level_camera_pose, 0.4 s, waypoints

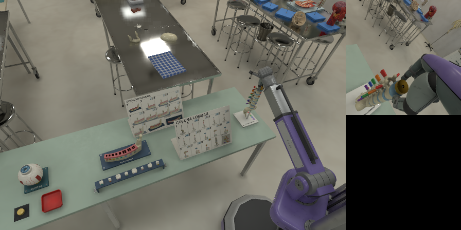R 640 1031 1136, 0 100 -1, 67 0 75, 15, tips 15 22 122, 16 72 123, 7 33 73, -8 29 67, -17 30 58. Base. Camera 1390, 2 76 65, 100 -3 0
R660758534500600499567500575015t500500500i500500500m500500500r500500500l500500500 B500500500

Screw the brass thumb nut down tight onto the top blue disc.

R660758534500600500485500599019t500498500i500503500m499503511r499501509l500501507
